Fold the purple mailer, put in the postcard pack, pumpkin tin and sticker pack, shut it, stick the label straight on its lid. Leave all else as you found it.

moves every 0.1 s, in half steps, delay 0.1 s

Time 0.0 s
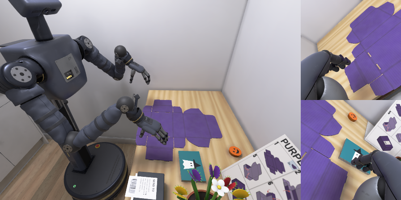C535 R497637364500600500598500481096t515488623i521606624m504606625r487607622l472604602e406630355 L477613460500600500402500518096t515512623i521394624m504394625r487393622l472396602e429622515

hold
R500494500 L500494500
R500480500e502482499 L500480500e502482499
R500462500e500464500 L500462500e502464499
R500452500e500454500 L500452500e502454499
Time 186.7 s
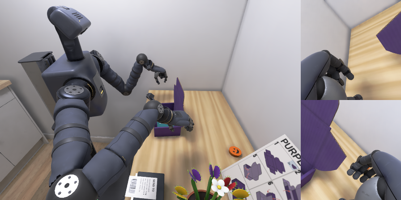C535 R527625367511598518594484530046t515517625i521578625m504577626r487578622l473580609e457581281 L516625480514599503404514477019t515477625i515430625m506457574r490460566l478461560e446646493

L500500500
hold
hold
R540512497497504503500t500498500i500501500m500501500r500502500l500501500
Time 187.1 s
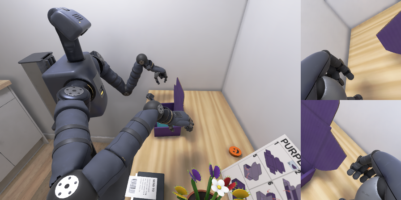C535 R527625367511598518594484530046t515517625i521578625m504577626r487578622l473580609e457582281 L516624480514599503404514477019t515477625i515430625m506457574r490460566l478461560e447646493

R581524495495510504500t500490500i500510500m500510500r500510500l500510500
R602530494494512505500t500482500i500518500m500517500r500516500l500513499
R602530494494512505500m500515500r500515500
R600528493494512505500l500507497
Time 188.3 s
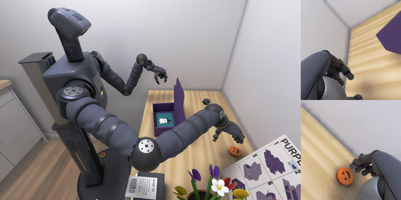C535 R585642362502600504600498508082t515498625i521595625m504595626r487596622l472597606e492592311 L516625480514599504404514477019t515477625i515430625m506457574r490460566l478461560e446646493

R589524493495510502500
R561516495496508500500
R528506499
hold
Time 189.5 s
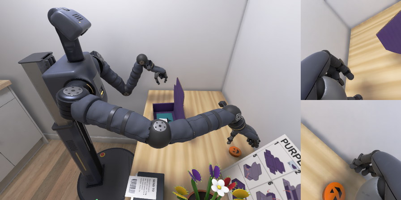C535 R601646361500600500600500502082t515498625i521595625m504595626r487596622l472597606e502593330 L516625481514599503404514477019t515477625i515430625m506457574r490460566l478461560e446647493

R498558495t500502500r500497500l500498501
R498566495t500508501i500496501m500498500e497522508
R498554496t500504500i500496500m500496500r500496500l500498501
R497546499m500496500l500498501
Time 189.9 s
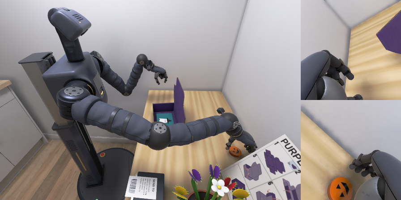C535 R601657360500600500600500502076t515503625i521593626m504594626r487593622l472595607e502597331 L516625481514599503404514477019t515477625i515430625m506457574r490460566l478461560e446647493

R498540501t500501500i500500499m500500499
R500524500t500500499i500499500m500499500
Rt500503500i500498500m500499500
Rt500509500i500494500m500496500
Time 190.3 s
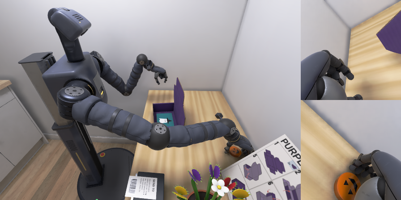C535 R601664360500600500600500502073t515503625i521591625m504592625r487591622l472593608e501600334 L516625481514599503404514477019t515477625i515430625m506457574r490460566l478461560e446647493

Rt500514500i500492500m500494500r500494500l500494501
Rt501515500i500492500m500493500r500493500l500493501
Rt501515499i500492500m500493500r500492500l500492501
Rt501514498i500492499m500493499r500492500l500493500
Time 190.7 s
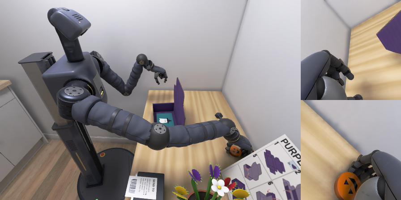C535 R600663360500600500600500502054t515514625i521582625m504585625r488585622l472586609e501600334 L516625481514599503404514477019t515477625i515430625m506457574r490460566l478461560e446647493

Rt500513498i500491499m500493499r500492500l500493500
Rt500513498i500490499m500493500r500493500l500494500
Rt501514498i500490499m500494500l500496500
R502498499i500490499r500497500l500497500
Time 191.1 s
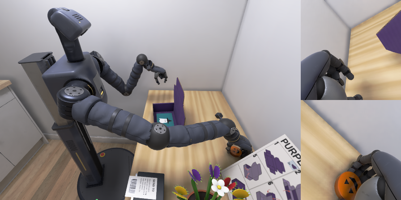C535 R600664360500600500600500502049t515516624i521580625m504580625r488576622l472578609e501600334 L516625481514599503404514477019t515477625i515430625m506457574r490460566l478461560e446647493

R502474499
R502444499
R500418500500500500500
R498412501
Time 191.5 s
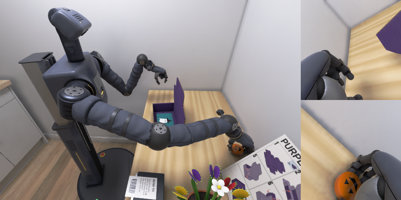C535 R601656360500600500600500502049t515516624i521580625m504580625r488574622l472576609e501598332 L516625481514599503404514477019t515477625i515430625m506457574r490460566l478461560e446647493

R498442501
hold
R500500500
hold
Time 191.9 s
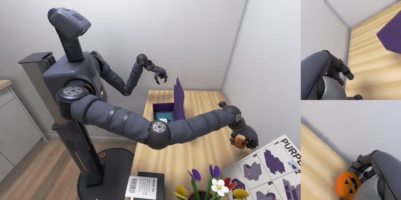C535 R600646360500600500600500502049t515516624i521580625m504580625r488574622l472575609e502593329 L516625481514599503404514477019t515477625i515430625m506457574r490460566l478461560e446647493

hold
hold
hold
R501498502 L497498499
hold
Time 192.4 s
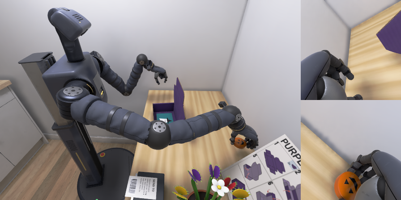C535 R600646360500600500600500502049t515516624i521580625m504580625r488574622l472575609e502593329 L516625481514599503404514477019t515477625i515430625m506457574r490460566l478461560e446647493

R500498500
hold
hold
R486460517499498498500
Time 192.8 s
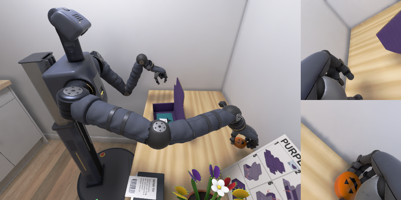C535 R601646360500600500600500502049t515516624i521580625m504580625r488574622l472575609e502593329 L516625481514599503404514477019t515477625i515430625m506457574r490460566l478461560e446647493

R472418536500496496500e495464469
R466396546e494456472
R461400546501498497500e495456478
R458406543
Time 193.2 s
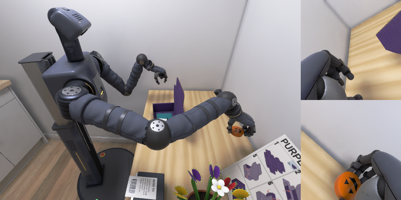C535 R595630367503600500600497504049t516516624i521580625m504580625r488574622l472575609e501587325 L516625480514599503404514477019t515477625i515430625m506457574r490460566l478461560e446646493

R453410541501500502500
R447420539
R445436538500500500500
R440476531500494491500
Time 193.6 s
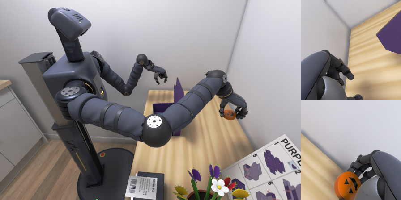C535 R585612376503600501600497504049t516516624i521580625m504580625r488574622l472575609e500579321 L516625480514599503404514477019t515477625i515430625m506457574r490460566l478461560e446647493

R435518522502486484500
R433556512505480476500e457534434
R432572510507478471500
R429580512506476469500
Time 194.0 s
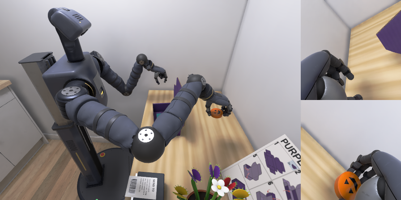C535 R572617380517598503597482514049t516516624i521580625m504580625r488574622l472575609e494582311 L516625481514599503404514477019t515477625i515430625m506457574r490460566l478461560e446647493

R431574513505476472500
R456546509503486481500
hold
R501500502500498500500
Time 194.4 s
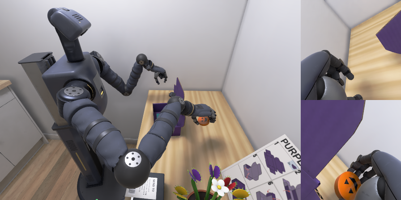C535 R561629382534594509590465525049t516516624i521580625m504580625r488574622l472575609e484591301 L516624480514599503404514477019t515477625i515430625m506457574r490460566l478461560e446647493

hold
hold
hold
L500500500
hold
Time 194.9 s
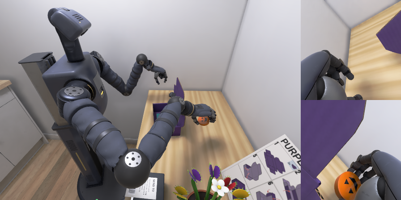C535 R561629383533594509590466526049t516516624i521580625m504580625r488574622l472575609e484591300 L516625480514599503404514477019t515477625i515430625m506457574r490460566l478461560e446647493

R500500500
hold
Ri499490499m500494499
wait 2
R500496500 L500496500
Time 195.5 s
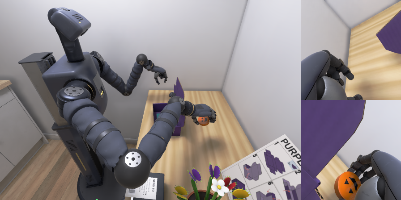C535 R561629383533594509590466526049t516516624i521580625m504580625r488574622l472575609e484591300 L516625481514599503404514477019t515477625i515430625m506457574r490460566l478461560e446647493

R500486500e500484500 L500486500e500486500
R500472500e500468500 L500472500e498472501
R500458500e500458500 L498458501e500460500
R499448498e500454500 L498450501e507454501
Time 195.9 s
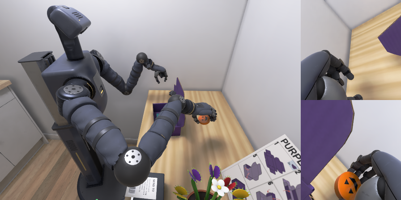C535 R561626383533594509590466526049t516516624i521580625m504580625r488574622l472575609e484588300 L516622481514599503404514477019t515477625i515430625m506457574r490460566l478461560e447643493

R500448500e500454500 L500448500e507454501
R500452500e500456500 L500452500e504454500
R498458501e500458500 L500458500e500458500
R498458501e500458500 L500458500e500460500
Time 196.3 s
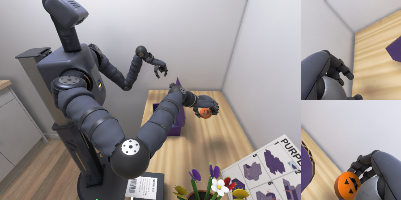C535 R561616382533594509590466526049t516516624i521580625m504580625r488574622l472575609e484578300 L516611481514599503404514477019t515477625i515430625m506457574r490460566l478461560e448634493

R500460500e500460500 L500460500e500460500
R500460500e500460500 L500460500e497460499
R500460500e500458500 L500460500e496460500
R500458500e500458500 L500460500e497458499
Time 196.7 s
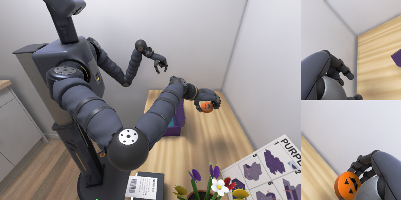C535 R561607382533594509590466526049t516516624i521580625m504580625r488574622l472575609e484570300 L516602481514599503404514477019t515477625i515430625m506457574r490460566l478461560e448625493

R500458500e500458500 L498458501e500458500
R498462501e500460500 L498462501e496460500
R498474501e500466500 L500474500e489468500
L500490500e489484500
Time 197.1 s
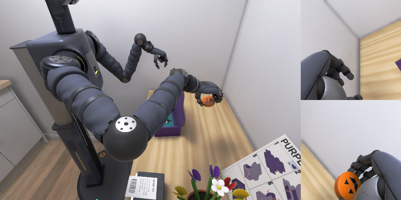C535 R561598382533594509590466526049t516516624i521580625m504580625r488574622l472575609e484561300 L516594481514599503404514477019t515477625i515430625m506457574r490460566l478461560e448616493

R500498500
hold
hold
hold
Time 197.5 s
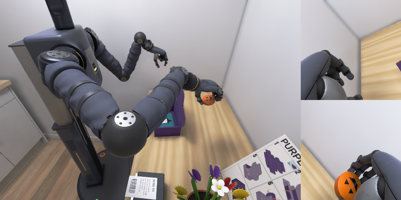C535 R561597383533594509590466526049t516516624i521580625m504580625r488574622l472575609e484558300 L516593481514599503404514477019t515477625i515430625m506457574r490460566l478461560e446614493

B499500499
B492500489
B478501472
R494496496 L496496495 B465502452
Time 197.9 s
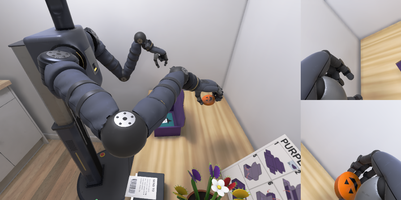C535 R560597382533594509591466526049t516516624i521580625m504580625r488574622l472575609e482558300 L516593480514599503404514477019t515477625i515430625m506457574r490460566l478461560e445614493

R487492490 B458502440
R485492491501502497500 B458503442
B465502452
B479501470
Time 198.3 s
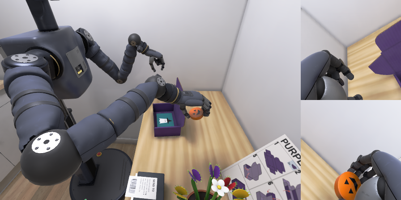C535 R537596356534594504593466512049t516516624i521580625m504580625r488574622l472575609e449558287 L507592460514599501401515491019t515477625i515430625m506457574r490460566l478461560e441614484

hold
R515506509 L512506508
R510504502501498502500 L508504503
hold
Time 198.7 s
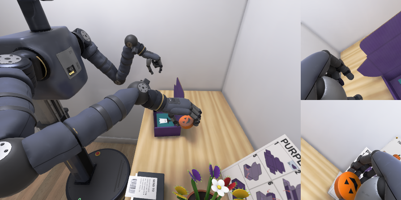C535 R530597348534594502594466506049t516516624i521580625m504580625r488574622l472575609e437559284 L506592454514599500401514497019t515477625i515430625m506457574r490460566l478461560e440614481

R492494497
hold
hold
hold
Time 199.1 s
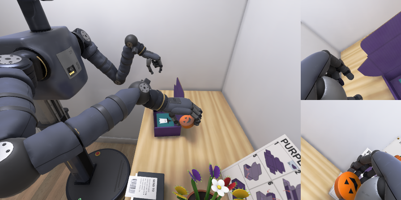C535 R529596349534594503594466507049t516516624i521580625m504580625r488574622l472575609e437558284 L505592454514599501401514497019t515477625i515430625m506457574r490460566l478461560e440614481

hold
L497498499
R497500503t500515498m501494498
R494518536500494504500
